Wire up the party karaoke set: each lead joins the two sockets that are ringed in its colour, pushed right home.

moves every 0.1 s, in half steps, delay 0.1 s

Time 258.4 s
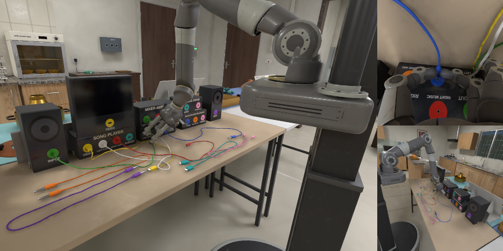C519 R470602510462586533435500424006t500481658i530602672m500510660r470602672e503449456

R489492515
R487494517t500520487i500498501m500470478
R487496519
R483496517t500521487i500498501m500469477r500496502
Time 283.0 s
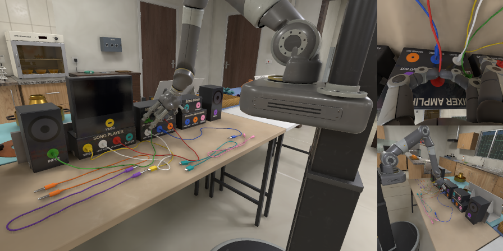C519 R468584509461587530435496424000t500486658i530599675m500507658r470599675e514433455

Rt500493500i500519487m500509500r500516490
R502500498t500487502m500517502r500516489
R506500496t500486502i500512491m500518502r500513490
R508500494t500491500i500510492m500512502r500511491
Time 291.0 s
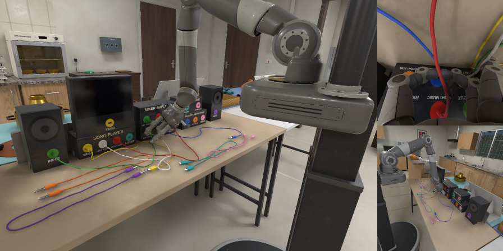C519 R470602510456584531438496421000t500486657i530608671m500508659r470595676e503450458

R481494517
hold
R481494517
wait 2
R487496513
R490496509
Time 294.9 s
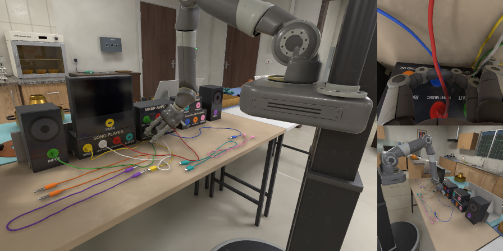C519 R469602510456584532438497422000t500486657i530608671m500508660r470595676e502451457

hold
R502500500t500518487i500502499m500471477r500503499
R500500500t500507494i500505496m500487489r500513493
Rt500493500i500513490m500508498r500521488
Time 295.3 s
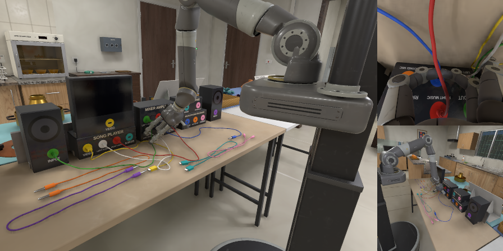C519 R469602510456584532438497422000t500486657i530608670m500508660r470596676e503451457

Rt500488502i500513490m500516500r500525483
Rt500487503i500512491m500517501r500520485
Rt500491501i500506495m500511502r500515488
R506498496t500497500i500505496m500503501r500510491
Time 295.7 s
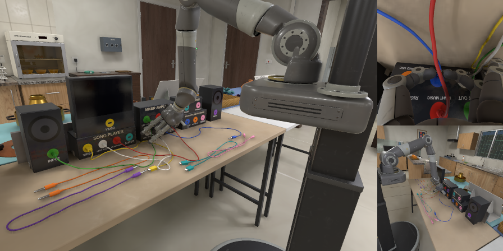C519 R469602511456584532438497422021t500477658i530619662m500521659r470621660e503451458

R509494489t500500499i500504496
R515492485i500503497r500501499
R517488483i500503497r500496504
R517476483i500505496r500495505
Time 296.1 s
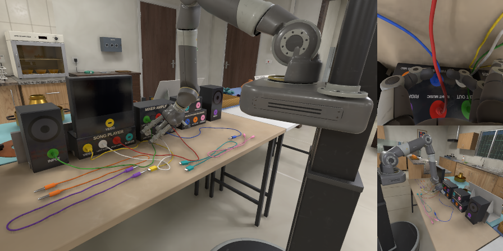C519 R471602508456584532438497421027t500474658i530621660m500524660r470630652e503449457

R513462487
R508452492i500503497
R504448496r500499501
R502446498
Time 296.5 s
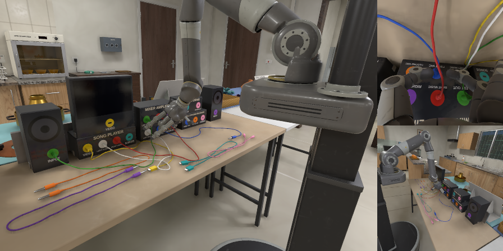C519 R474594506455584532438497421027t500474658i530625657m500524660r470626656e506442454

R500444500
R502444498
R504446498
R512460497
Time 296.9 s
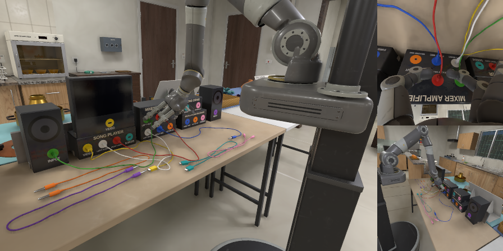C519 R474581505456584532438497421027t500474658i530625656m500524660r470625657e513431450

R524474499500498500500
R552480503498488500500
R583482507498478500500
R599490516498470500500
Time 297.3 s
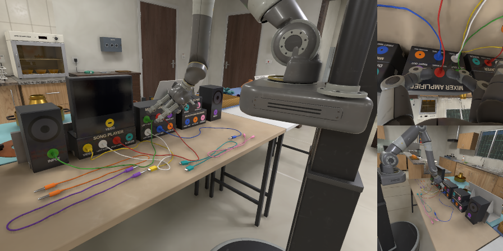C519 R481574505455584530441497419027t500474658i530625656m500524660r470625657e521424451

R601498520496466500500
R601506520496464498500
R603512522496464498500
R604514524496466500500
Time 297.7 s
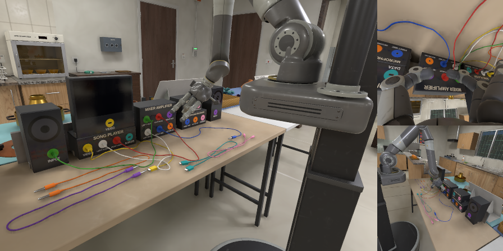C519 R503573508449585517463496407027t500474658i530625656m500524660r470625657e536422463

R602516524498466500500
R600520526498464498500
R600524526498464498500
R598526526498466498500
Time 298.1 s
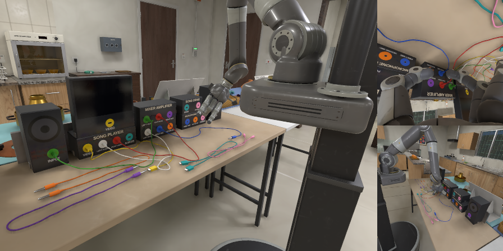C519 R525577513447585501490495401027t500474658i530625656m500524660r470625657e545428475

R598528524498466498500
R594532525498466496500
R592536527498466496500
R588542527498468498500
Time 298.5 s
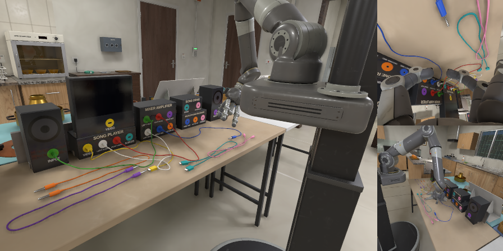C519 R545582518450585487513493401027t500474658i530625656m500524660r470625657e552439487

R583548523500470498500
R563548516500476498500
R539544512500484498500
R516532505
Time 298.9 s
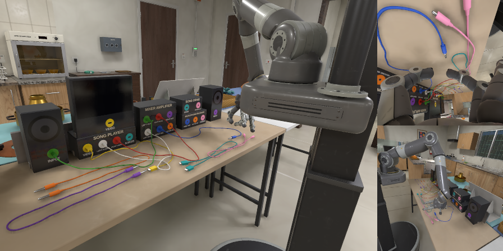C519 R564592523456586474537492407027t500474658i530625656m500524660r470625657e558453497

R504518502
R500506500
hold
hold
